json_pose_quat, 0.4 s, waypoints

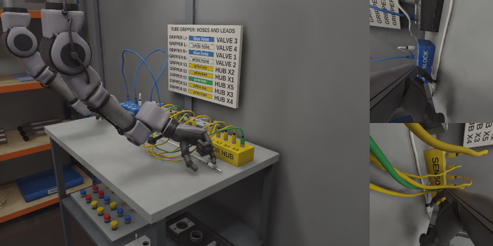R 353 -329 902, -2 -74 -67, 100 -5 3, 42, tips 15 7 121, 24 85 122, 5 44 74, -11 40 66, -27 38 60. L 347 320 903, -2 74 -67, -100 -6 -3, 48, tips 15 -4 123, 24 -90 125, 5 -44 74, -11 -40 66, -27 -38 60. Base. Camera -223 -913 1309, 61 72 -32, 76 -64 1
{"right": {"position": [0.353, -0.329, 0.902], "rotation": [0.290, 0.668, 0.624, -0.285], "gripper": 0.042, "thumb": [0.015, 0.007, 0.121], "index": [0.024, 0.085, 0.122], "middle": [0.005, 0.044, 0.074], "ring": [-0.011, 0.040, 0.066], "little": [-0.027, 0.038, 0.060]}, "left": {"position": [0.347, 0.320, 0.903], "rotation": [0.290, -0.669, 0.622, 0.286], "gripper": 0.048, "thumb": [0.015, -0.004, 0.123], "index": [0.024, -0.090, 0.125], "middle": [0.005, -0.044, 0.074], "ring": [-0.011, -0.040, 0.066], "little": [-0.027, -0.038, 0.060]}, "base": [0.000, 0.000, 0.000]}

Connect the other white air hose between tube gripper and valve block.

{"right": {"position": [0.359, -0.330, 0.906], "rotation": [0.302, 0.681, 0.608, -0.275], "gripper": 0.020, "thumb": [0.015, 0.023, 0.108], "index": [0.023, 0.070, 0.110], "middle": [0.005, 0.044, 0.075], "ring": [-0.012, 0.040, 0.066], "little": [-0.027, 0.038, 0.059]}, "left": {"position": [0.353, 0.322, 0.907], "rotation": [0.302, -0.682, 0.607, 0.274], "gripper": 0.024, "thumb": [0.016, -0.021, 0.108], "index": [0.024, -0.074, 0.110], "little": [-0.027, -0.037, 0.060]}}
